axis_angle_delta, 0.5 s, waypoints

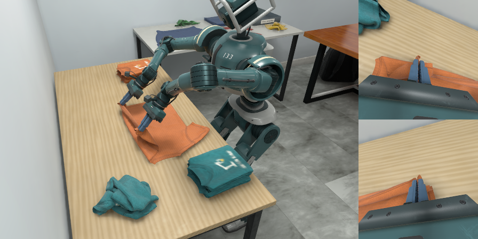R 540 -259 837, 74 -1 -67, 1 -100 2, 4. L 517 51 877, 67 8 -74, 15 -99 3, 4. Base. Camera 723 1043 1619, -30 -76 -57, -93 36 0

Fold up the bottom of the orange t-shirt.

right gripper: 0.5
left position: 5.3 -0.1 1.2; rotation: 0.26 0.06 -0.96 6.3; gripper: 0.0
base: 0.0 -0.1 0.0
